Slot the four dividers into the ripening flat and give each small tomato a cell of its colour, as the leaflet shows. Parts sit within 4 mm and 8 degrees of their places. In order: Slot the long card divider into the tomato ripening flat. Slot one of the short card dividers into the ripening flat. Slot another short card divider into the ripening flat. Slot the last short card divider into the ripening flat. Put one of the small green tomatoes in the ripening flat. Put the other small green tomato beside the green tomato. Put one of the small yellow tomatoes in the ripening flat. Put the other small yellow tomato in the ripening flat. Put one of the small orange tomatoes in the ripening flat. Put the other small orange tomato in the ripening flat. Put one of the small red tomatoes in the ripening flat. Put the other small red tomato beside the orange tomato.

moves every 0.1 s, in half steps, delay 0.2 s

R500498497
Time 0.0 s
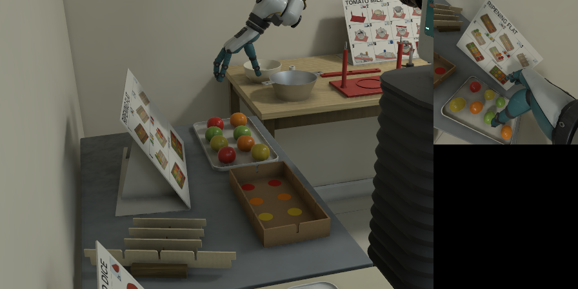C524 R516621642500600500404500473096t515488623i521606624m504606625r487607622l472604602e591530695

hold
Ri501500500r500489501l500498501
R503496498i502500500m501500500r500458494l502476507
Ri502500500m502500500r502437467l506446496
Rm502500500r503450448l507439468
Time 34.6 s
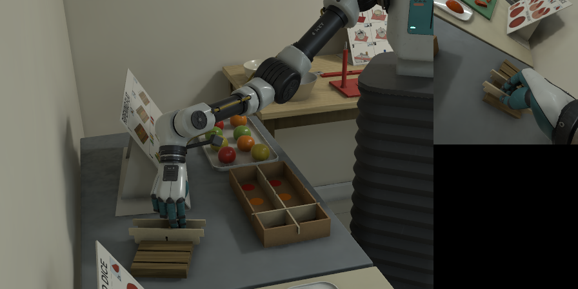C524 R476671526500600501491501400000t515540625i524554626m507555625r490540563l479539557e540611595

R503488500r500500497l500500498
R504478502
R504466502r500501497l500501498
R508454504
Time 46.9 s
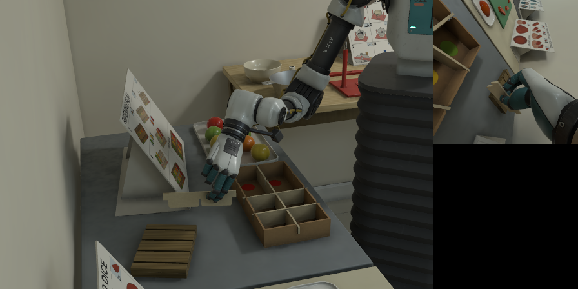C524 R501659539452587496502497400000t515540625i523554626m506555625r490541556l478542551e562635633

R583500583497486500500
R583500583497488500500
R582498581496488498500
R581500580498488497500
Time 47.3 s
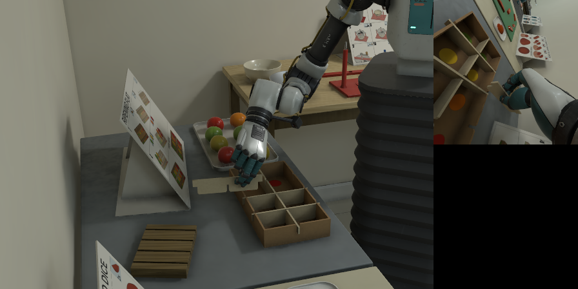C524 R517659556452587490512495401000t515540625i523554626m506555625r490543556l478542551e564628661

R577500575499488498500
R567500560499490498500
R548500542499492498500
R528500521
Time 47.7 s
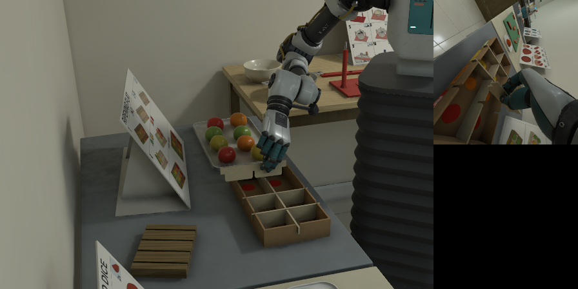C524 R533659573454587484520493402000t515540625i523554626m506555625r490543556l478542551e562610683

R512500506500498500500
hold
hold
hold
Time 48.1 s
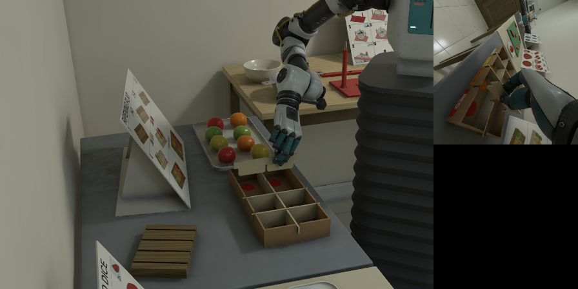C524 R538659577455587482523492403000t515540625i523554626m506555625r490543556l478542551e560604686

hold
hold
R501506494501500502500
R501514494
R502522493501498502500
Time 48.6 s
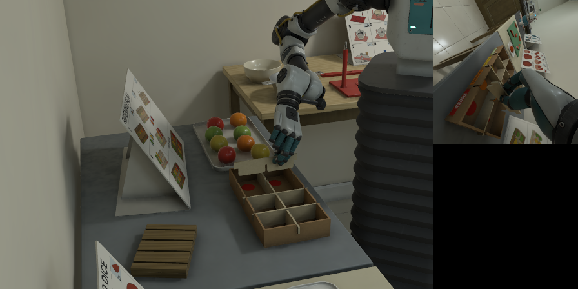C524 R538659577455587482523492403000t515540625i523554626m506555625r490543556l478542551e561605686

R504526495
R502530496
R500530497
R502528496
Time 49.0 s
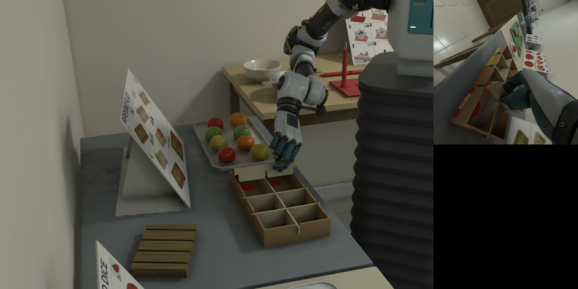C524 R538665577454587482524493403000t515540625i523554626m506555625r490543556l478542551e571613685

R502528496
R502526496
R500524497
R500518497
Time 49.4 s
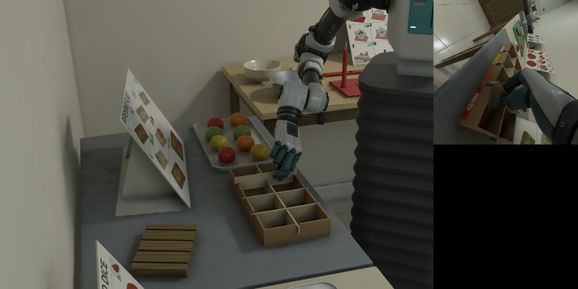C524 R538671577454587482524493403000t515540625i523554626m506555625r490543556l478542551e578618682

R500514497
hold
hold
hold
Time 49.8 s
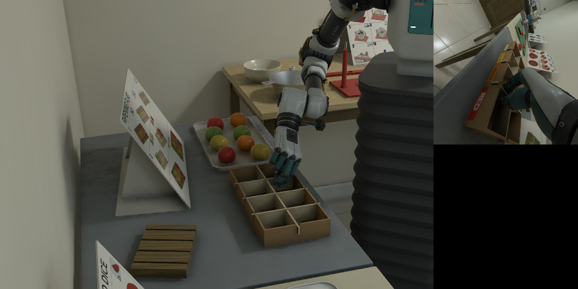C524 R538674577454587482524492403000t515540625i523554626m506555625r490543556l478542551e580620681

hold
R502500496
R501502494
hold
hold
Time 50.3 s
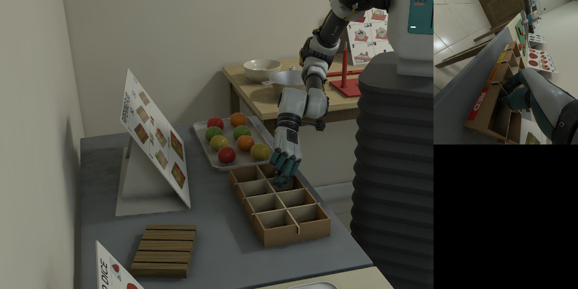C524 R538675577454587482524492403000t515540625i523554625m506555625r490543556l478542551e580621681

R500498497
hold
hold
hold
hold
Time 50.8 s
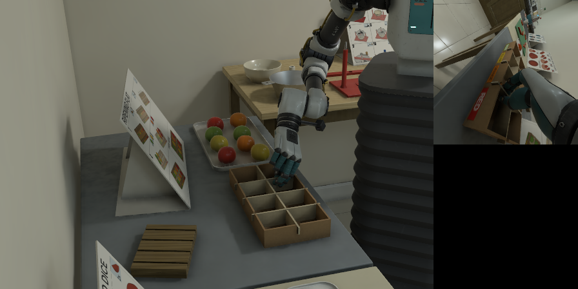C524 R538674577454587482524493403000t515540625i524554626m506555625r490543556l478542551e580621681

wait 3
Rm499495498
Rt501506498i500497499m500498499
R500500497t500499500i500501500m501500500
Rt500498500i500502500m500502500
R500502497t500496500i500504500m500504500
Rt500491500i500509500m500509500r500499502l500499502
Rt500492500i500507500m500506500r500499504l500499503
Rt500495500r500497505l501497504
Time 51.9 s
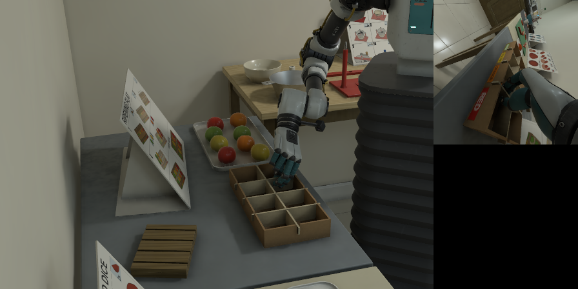C524 R538675577454587482524493403009t515535625i524559626m507560625r490543556l478541551e580621681

Rt500499500r500499506l501499505
hold
Rr500500504l500500503
hold
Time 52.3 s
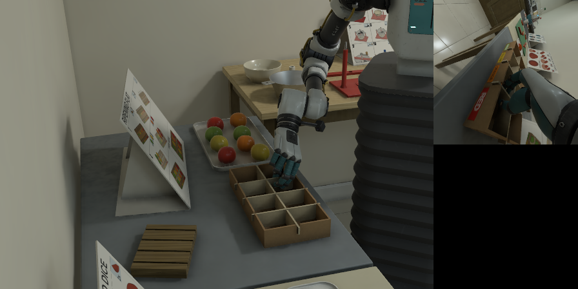C524 R538675577454587482524493403018t515530625i524563626m506563625r490541563l479539557e580621681

Rl500500502
R500496497r500500501
R500492497
R502482496
R502472496
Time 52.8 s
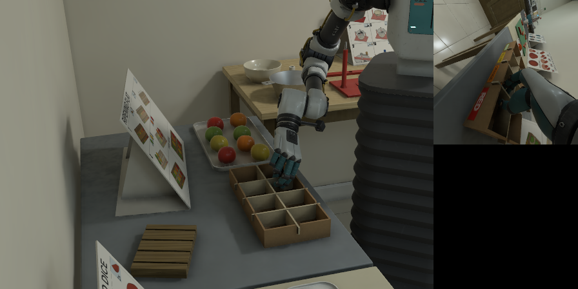C524 R538674577454587482524493403018t515530625i524563626m506563625r490540566l479539559e580620681

R502462496
R500456497
R500460497
R502470496
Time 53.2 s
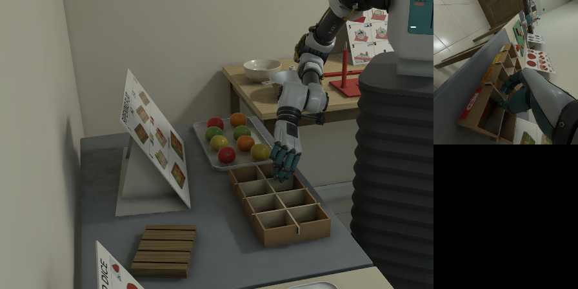C524 R538667577454587482524493403018t515530625i524563626m506563625r490540566l479539559e574616683

R503482498
hold
R502498496
hold
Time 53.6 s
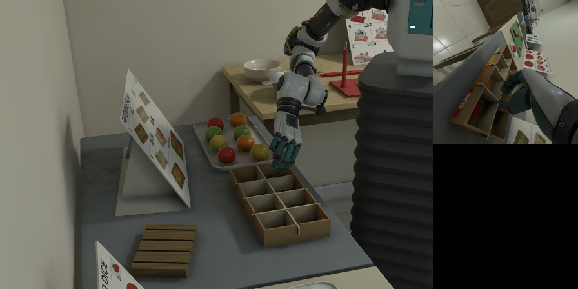C524 R538663577454587482524493403018t515530625i524563626m506563625r490540566l479539559e569612685

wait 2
Rt500495501i500507502m499496497
Rt500482502i498522503m499484483
Rt500467500i494534500m499482467
Rt501464497i495533496m500485460
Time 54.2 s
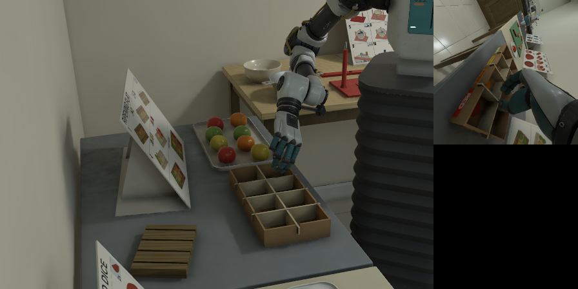C524 R538663577454587482524493403021t515528625i524568627m506560623r490540566l479539559e569612685

Ri496521495m501496469
Ri496509497m501499486
Ri497503499m500500495
Rt500498500m500501497
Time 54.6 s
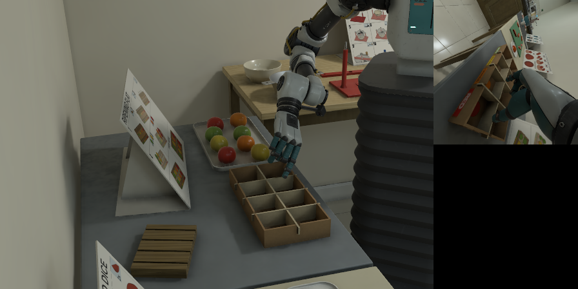C524 R538663577454587482524493403068t515490624i518604624m506543579r490540566l479539559e569612685

Rm500501497
B498505494
B495514484
B491525473
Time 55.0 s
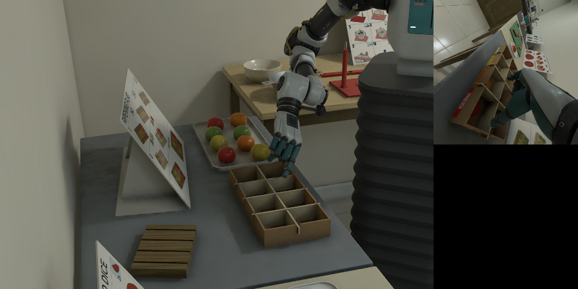C524 R538663577454587482524493403072t515487623i515606624m506543575r490540566l479539559e570612685

B488533463
B486541454
B484547448
B483549446
